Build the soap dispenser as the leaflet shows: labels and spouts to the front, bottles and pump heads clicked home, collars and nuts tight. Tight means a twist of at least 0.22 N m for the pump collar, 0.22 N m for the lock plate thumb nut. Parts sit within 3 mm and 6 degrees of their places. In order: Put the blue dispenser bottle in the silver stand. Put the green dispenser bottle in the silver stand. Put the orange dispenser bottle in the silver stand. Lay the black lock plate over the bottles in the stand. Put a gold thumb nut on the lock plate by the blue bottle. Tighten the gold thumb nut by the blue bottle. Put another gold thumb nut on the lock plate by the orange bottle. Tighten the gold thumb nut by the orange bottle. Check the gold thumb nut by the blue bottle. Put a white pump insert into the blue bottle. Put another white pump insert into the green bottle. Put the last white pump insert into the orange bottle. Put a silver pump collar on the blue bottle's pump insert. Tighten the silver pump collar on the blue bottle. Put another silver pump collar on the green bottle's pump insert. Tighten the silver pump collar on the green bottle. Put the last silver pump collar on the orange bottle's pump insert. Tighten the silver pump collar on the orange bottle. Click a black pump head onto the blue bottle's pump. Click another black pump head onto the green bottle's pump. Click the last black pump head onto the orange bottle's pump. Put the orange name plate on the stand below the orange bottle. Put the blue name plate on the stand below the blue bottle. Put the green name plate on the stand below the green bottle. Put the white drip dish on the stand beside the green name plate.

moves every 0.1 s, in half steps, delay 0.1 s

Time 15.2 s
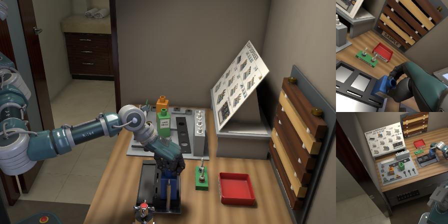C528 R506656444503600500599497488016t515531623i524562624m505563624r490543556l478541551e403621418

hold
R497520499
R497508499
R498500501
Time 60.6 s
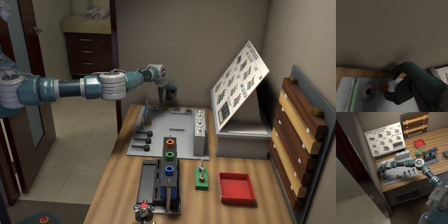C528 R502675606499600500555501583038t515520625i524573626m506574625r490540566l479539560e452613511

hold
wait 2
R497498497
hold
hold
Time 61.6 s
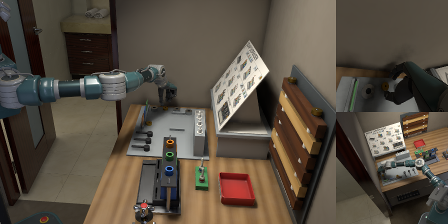C528 R502676605500600500556500583038t515520625i524573626m506574625r490540566l479539560e452614511

R498536501t500506500i500494500m500489501
R496520500t500506500i500494500m500494500
Rt500501499i500498499
Rt500509498i499496499m500497498r500500499l500500499
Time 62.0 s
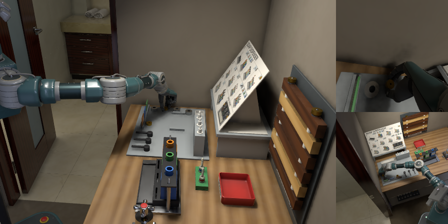C528 R502684605500600499556500583024t515527625i524566626m506565626r490540566l479539560e452618512

Rt501515496i499494498m499492497r500500497l500500497
Rt502520494i498491498m499490496l501500497
Rt502518494r500500497
Rt501518494i499491497m500489495r500500497l501501497
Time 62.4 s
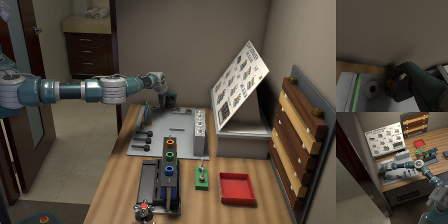C528 R502684605500600499556500583020t515530624i524564625m506565625r490540564l479539557e452618512

Ri499490497m500489496
R497494499r500500497
R497478497r500500497l500500498
R492460490500502500500
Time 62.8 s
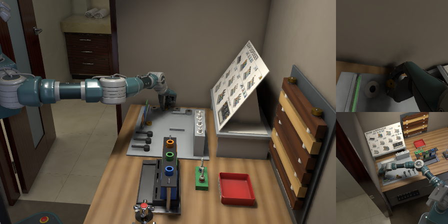C528 R502684605500600499556500583019t515530624i524563625m506564625r490540561l479540555e452618512

R483450466500504500500r500501497l500500498
R473452435498508501500e508460426
R465460406498510501500e504456398
R456472388500512500500r500501499l500501499
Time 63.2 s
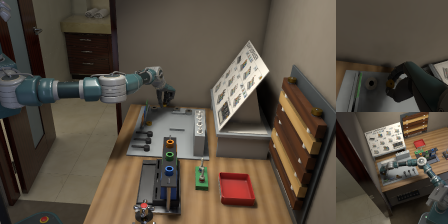C528 R499675598500600499558501581019t515530624i524563625m506564625r490541557l479540552e453611502

R451486382500514500500
R452494385501514502500
R462500410499510503500r499501499l500501499
R473502440498506501500
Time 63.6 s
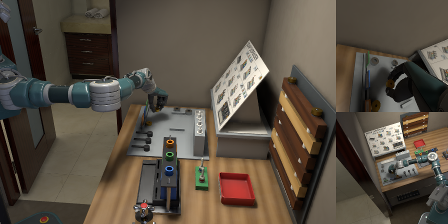C528 R490671573501600500566500575019t515530624i524563625m506564625r490542557l478541551e451607475

R485502471498504501500
hold
hold
hold
